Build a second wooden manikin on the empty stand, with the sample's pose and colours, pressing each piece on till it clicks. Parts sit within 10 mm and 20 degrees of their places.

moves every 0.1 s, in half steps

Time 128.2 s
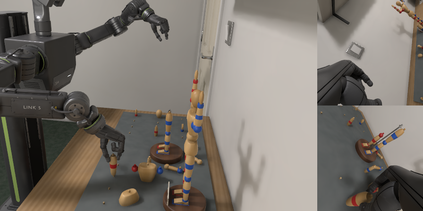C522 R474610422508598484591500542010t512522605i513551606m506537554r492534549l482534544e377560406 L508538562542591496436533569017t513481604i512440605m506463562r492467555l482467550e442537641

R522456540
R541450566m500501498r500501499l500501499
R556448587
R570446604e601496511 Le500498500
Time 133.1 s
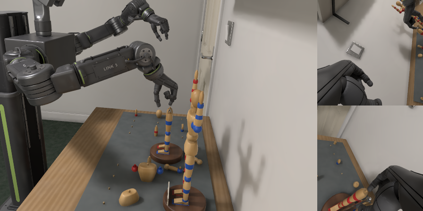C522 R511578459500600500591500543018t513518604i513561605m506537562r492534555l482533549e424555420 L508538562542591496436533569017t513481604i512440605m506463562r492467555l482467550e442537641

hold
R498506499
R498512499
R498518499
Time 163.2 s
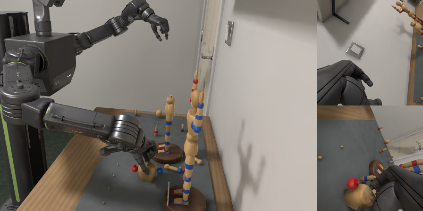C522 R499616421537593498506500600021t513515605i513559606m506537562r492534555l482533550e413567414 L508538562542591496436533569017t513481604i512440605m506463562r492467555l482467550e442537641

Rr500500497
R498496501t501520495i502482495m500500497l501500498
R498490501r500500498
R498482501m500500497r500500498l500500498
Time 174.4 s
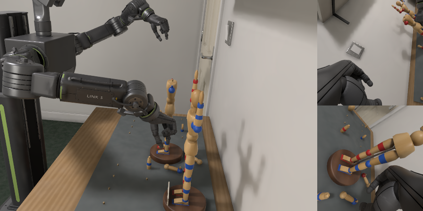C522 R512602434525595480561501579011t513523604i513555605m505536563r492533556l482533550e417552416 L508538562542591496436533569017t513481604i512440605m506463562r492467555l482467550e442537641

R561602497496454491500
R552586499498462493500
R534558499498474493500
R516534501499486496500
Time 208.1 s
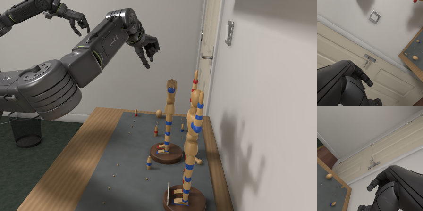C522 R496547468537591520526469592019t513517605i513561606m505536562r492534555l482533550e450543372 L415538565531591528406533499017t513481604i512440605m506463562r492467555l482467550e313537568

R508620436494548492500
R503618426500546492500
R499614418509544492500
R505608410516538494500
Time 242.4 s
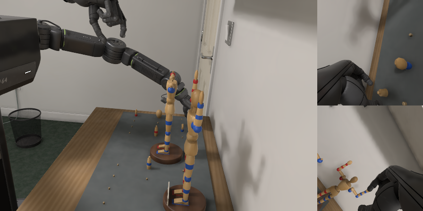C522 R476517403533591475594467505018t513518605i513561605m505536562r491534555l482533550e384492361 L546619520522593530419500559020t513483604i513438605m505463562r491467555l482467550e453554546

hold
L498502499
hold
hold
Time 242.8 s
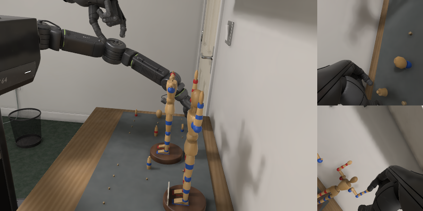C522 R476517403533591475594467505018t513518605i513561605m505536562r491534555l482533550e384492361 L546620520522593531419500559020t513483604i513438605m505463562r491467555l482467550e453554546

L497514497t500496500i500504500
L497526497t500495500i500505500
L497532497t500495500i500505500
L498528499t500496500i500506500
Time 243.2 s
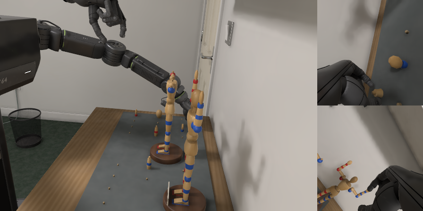C522 R476517403533591475594467505018t513518605i513561605m505536562r491534555l482533550e384492361 L546623520522593531419500559013t513478604i513443606m505463562r491467555l482467550e453556544

L498518501498502499500t500496500i500506500
Lt500496500i500506500
Lt500496500i501506500
L496502499500500500500t500496500i501506500
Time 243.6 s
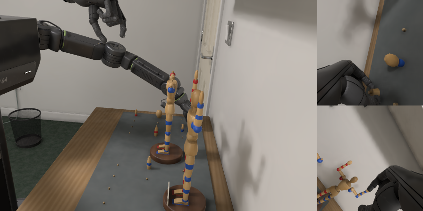C522 R476517403533591475594467505018t513518605i513561605m505536562r491534555l482533550e384492361 L546625520522593530420501559006t513474605i513449606m505463562r491467555l482467550e453557543

Lt500499500i500504500
Lt500496499i500506498l500500499
Lt500492497i501508496m501500497r500500498l501500498
L498502501t500493498i501506497
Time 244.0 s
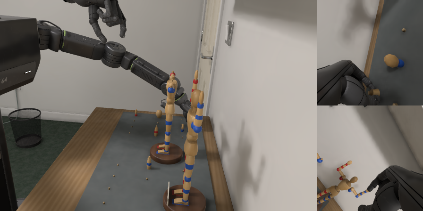C522 R476517403533591475594467505018t513518605i513561605m505536562r491534555l482533550e384492361 L546625520522593530419500559004t513474604i513451605m505463561r491467554l482467549e453557543

Li501506499r500500497l501500498
Li501506499m500500497l500500498
Lt501494499
L498496499r500499499l500499499
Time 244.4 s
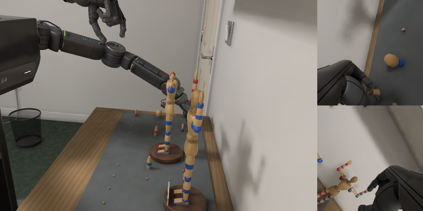C522 R476516403533591475594467505018t513518605i513561605m505536562r491534555l482533550e384492361 L546625520522593530419500559004t513474604i513451606m506463558r491467552l482467547e453557543

L498490499
L498482499
L496472499
L491452487
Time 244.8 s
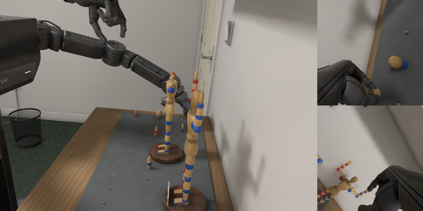C522 R476517403533591475594467505018t513518605i513561605m505536562r491534555l482533550e384492361 L546622520522593530419500559004t513474605i513451606m505463557r491466552l482466547e453556544

L486432475e502450523
L479408458
L473390444
L467380434
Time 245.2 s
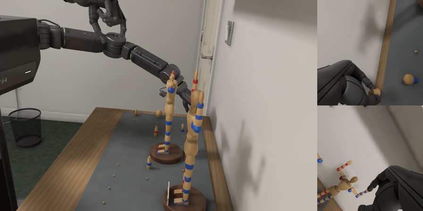C522 R476517403533591475594467505018t513518605i513561605m505536562r491534555l482533550e384492361 L544610514523593530419501559004t513474605i513451606m505463557r491466552l482466547e453548549

L465374427t500493498i501507498r500499499l500500499
L464372423t500492498i501508498m500500499r500499498
L465372421t500491497i501509497m500500498l500499498e506432487
L463374420r500499498
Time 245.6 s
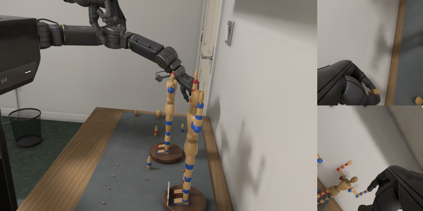C522 R476517403533591475594467505018t513518605i513561605m505536562r491534555l482533550e384492361 L538588501523593530419501559004t513473604i513451606m505463556r491465550l482466545e453538550

L461376418m500500498
L460378417
L458378415r500500499l500500499
L457380412
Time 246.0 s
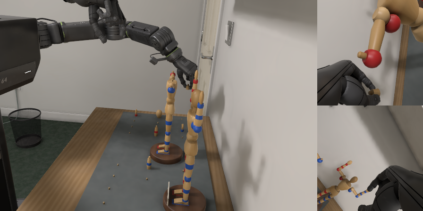C522 R476517403533591475594467505018t513518605i513561605m505536562r491534555l482533550e384492361 L533569488523593530419501559004t513473604i513452606m506463555r492465549l482465544e454529546

L456386408t500493499i501507498e507436442
L451392402
L449404398t500494499i501506498m500500501r500500501l501500501
L442428391m500500502r500500502
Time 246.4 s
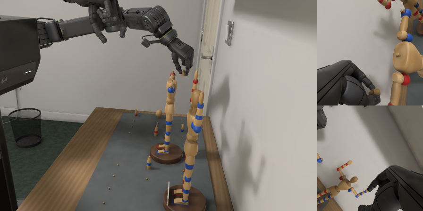C522 R476517403533591475594467505018t513518605i513561605m505536562r491534555l482533550e384492361 L525552473522593530419500559004t513474605i513451606m506463555r492465549l482465544e454519537

L439454388l501501502e498448422
L441490404i501506498e496460434
L450514427
L465522456
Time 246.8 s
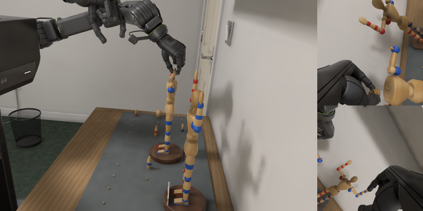C522 R476517403533591475594467505018t513518605i513561605m505536562r491534555l482533550e384492361 L517550458522593530419500559004t513474605i513451606m506463556r492465550l482466546e454513527

Lt500493498
Lt500494498
hold
hold
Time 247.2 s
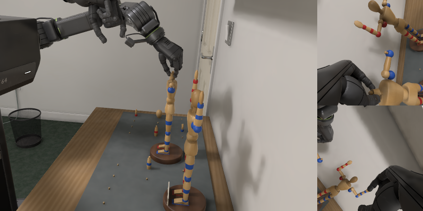C522 R476517403533591475594467505018t513518605i513561605m505536562r491534555l482533550e384492361 L515551457522593530419500559004t513474605i513451606m506463557r492465550l482466546e454513526

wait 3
L499500504
hold
L499500504
hold
hold
L499504502501500504500
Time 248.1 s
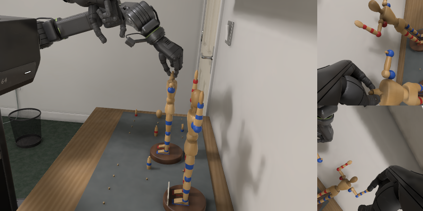C522 R476517403533591475594467505018t513518605i513561605m505536562r491534555l482533550e384492361 L516551457522593530419500559004t513474605i513451606m506463557r492465550l482466546e454513526

L501504502502500509500
L501506502
L499508502
L498510501
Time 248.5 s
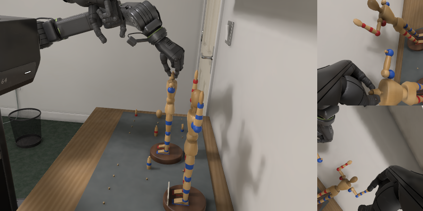C522 R476517403533591475594467505018t513518605i513561605m505536562r491534555l482533550e384492361 L516552457519593530419497559004t513474605i513451606m506463557r492465550l482466546e455514525

L498512501
L498514501
L498514501
hold
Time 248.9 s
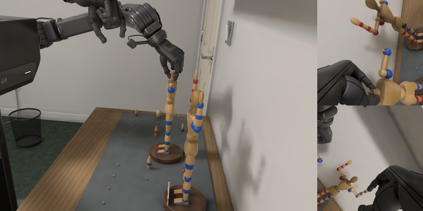C522 R476517403533591475594467505018t513518605i513561605m505536562r491534555l482533550e384492361 L516554457519593530420497559004t513474605i513451606m506463557r492465550l482466546e455515525

hold
hold
hold
Lt500497499i500503499
L497500503t501500500i500501500
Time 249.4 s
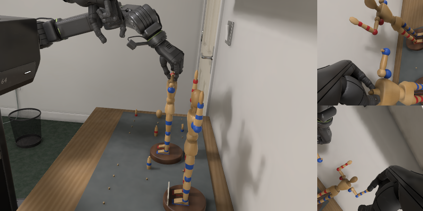C522 R476517403533591475594467505018t513518605i513561605m505536562r491534555l482533550e384492361 L516554457519593530419497559005t513474604i513451606m506463557r492465550l482466546e455515525

Lt500501500i500499500
Lt500502500i500498500
L497498503t500502500i500498500
L497494503t500503500i500497500
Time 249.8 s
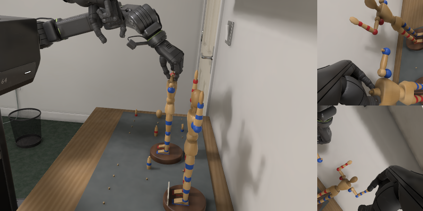C522 R476517403533591475594467505018t513518605i513561605m505536562r491534555l482533550e384492361 L516554457519593530419497559008t513476605i513449606m506463557r492465550l482466546e455515525

L497478503t500508500i500491500m500500502r500500502l500500501
L495464503498500501500t500507500i500491499l500500502e491472495
L489464509491500504500t500504500l500500502e488466511
L480476517481500509500m500500502r500500502e489476532
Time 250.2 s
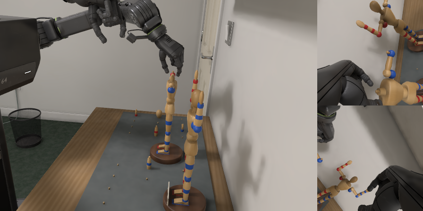C522 R476517403533591475594467505018t513518605i513561605m505536562r491534555l482533550e384492361 L515550457518594529420497559018t513482605i513440605m506463558r492465552l482466547e454512526

L474488524473498513500m500501504l500500501
L474496526473498515500l500500501
L482498520478498512500r500500501l500500501
Ll500500501
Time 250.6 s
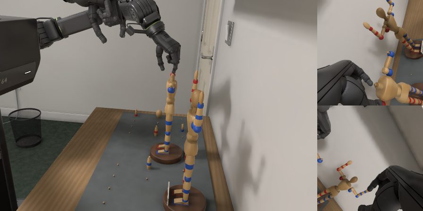C522 R476517403533591475594467505018t513518605i513561605m505536562r491534555l482533550e384492361 L512548460512598517419500559018t513482605i513439605m506464562r492465554l482466549e453511534

Lr500501501
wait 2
Lr500501501
L497502503
L498506501
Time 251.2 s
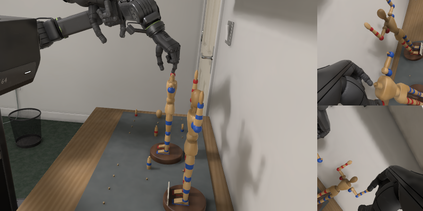C522 R476517403533591475594467505018t513518605i513561605m505536562r491534555l482533550e384492361 L511548461510599514419500559018t513482605i513439605m506464562r492466555l482466549e453512535

L498512501l501501501
L498518501
L499522502
L499524502
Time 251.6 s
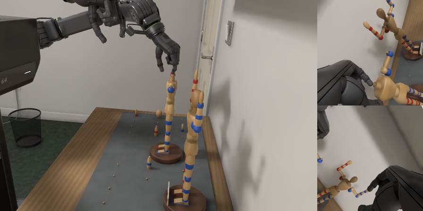C522 R476516403533591475594467505018t513518605i513561605m505536562r491534555l482533550e384492361 L511549460510599514419500559018t513482605i513440605m506464562r492467556l482467550e453513535

L501528502i500500501
L503528503
hold
Li500499501
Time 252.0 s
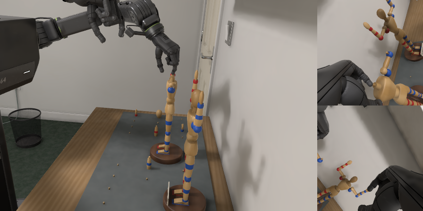C522 R476516403533591475594467505018t513518605i513561605m505536562r491534555l482533550e384492361 L511550460512599513419502559018t513482605i512441605m506464562r492467556l482467550e453513535

hold
Li501498502
hold
Li501497502
hold
L501524504t499502500i501495501
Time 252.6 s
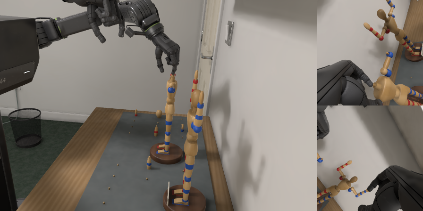C522 R476516403533591475594467505018t513518605i513561605m505536562r491534555l482533550e384492361 L511549460512599512419503559018t513482605i512441605m506464562r492467556l482467550e453513535

L499514504t500507500i502488501
L497500503t500509500i502485500
L497492503t500507500i502484500
L496486505i502485500
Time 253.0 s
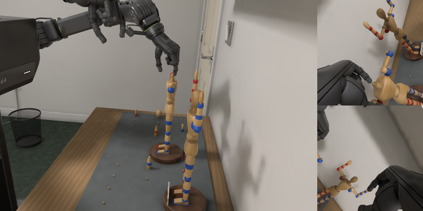C522 R476517403533591475594467505018t513518605i513561605m505536562r491534555l482533550e384492361 L511550460511599513419501559031t513490605i514428606m506464562r492467556l482467550e453513535

L484482525i500499500
L468490551i499505500
L459514582i498507500e476500583
L457538604
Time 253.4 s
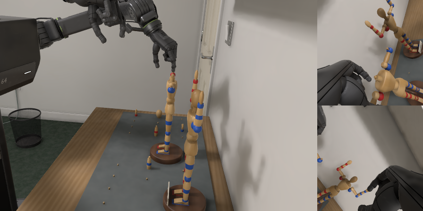C522 R476516403533591475594467505018t513518605i513561605m505536562r491534555l482533550e384492361 L509547464510599514419500559033t513491605i514428606m506464562r492467556l482467550e451512542

L461564614
L464582615
L470598610
L475606605
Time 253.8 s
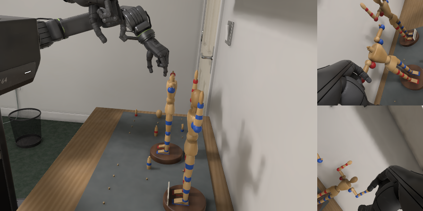C522 R476517403533591475594467505018t513518605i513561605m505536562r491534555l482533550e384492361 L503559484511599514419501559032t513491605i512430606m506464562r492467556l482467550e445518559

L482612603e455552583
L489614601
L496612601
L501612602
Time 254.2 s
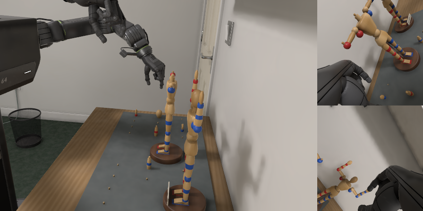C522 R476516403533591475594467505018t513518605i513561605m505536562r491534555l482533550e384492361 L502576500510599514419500559032t513491605i512430606m506464562r492467556l482467550e438527571

L505608606
L510606607
L514606608
L519604608
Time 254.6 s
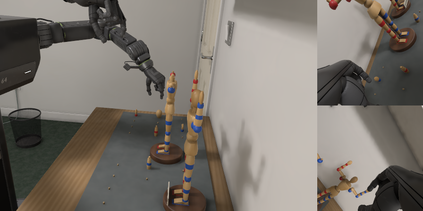C522 R476516403533591475594467505018t513518605i513561605m505536562r491534555l482533550e384492361 L503593516510599514419500559032t513491605i512430606m506464562r492467556l482467550e431535579

L519604606501500498500e475528522
L520600602e483522514
L518592587
L517578572
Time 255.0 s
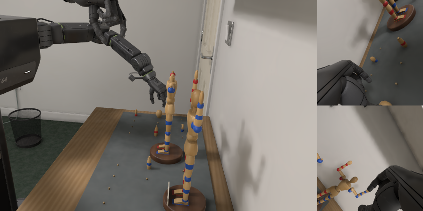C522 R476516403533591475594467505018t513518605i513561605m505536562r491534555l482533550e384492361 L506607531510599514419500559032t513491605i512430606m506464562r492467556l482467550e428539582

L510554545
hold
hold
hold
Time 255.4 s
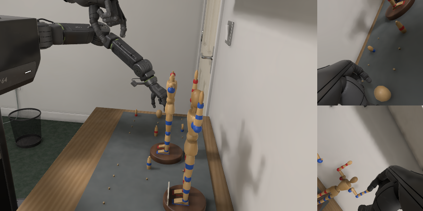C522 R476517403533591475594467505018t513518605i513561605m505536562r491534555l482533550e384492361 L508615538510599514419500559032t513491605i512430606m506464562r492467556l482467550e428541582

L498502499
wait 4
L497500497
hold
hold
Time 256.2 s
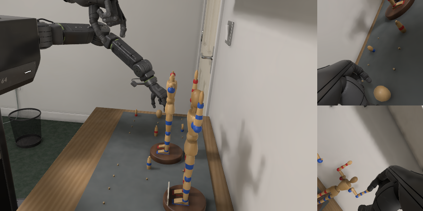C522 R476517403533591475594467505018t513518605i513561605m505536562r491534555l482533550e384492361 L508615538510598514419500559032t513491605i512430606m506464562r492467556l482467550e428541582

L499500498
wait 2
L499514498t500496500i500504500
L499528498
L497532497t500496500i500504500
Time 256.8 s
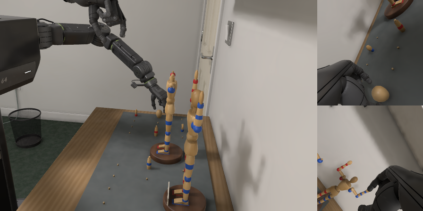C522 R476516403533591475594467505018t513518605i513561605m505536562r491534555l482533550e384492361 L508618538510598514419500559027t513488605i512434606m506464562r492467556l482467550e429541581

L498528499t500496500i500505500
Lt500496500i500506500
Lt500496500i500507500
Lt500496500i500507500
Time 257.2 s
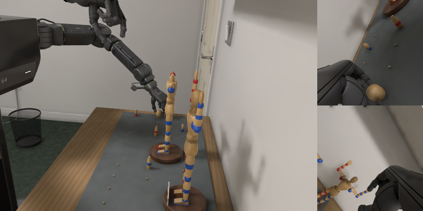C522 R476517403533591475594467505018t513518605i513561605m505536562r491534555l482533550e384492361 L508620538510598514419500559019t513484605i513440606m506464562r492467556l482467550e430543581

Lt500496500i500507500
Lt500495500i501507500
Lt500499500i500503500
Lt500495499i501507498m500500499r500500499l500500499
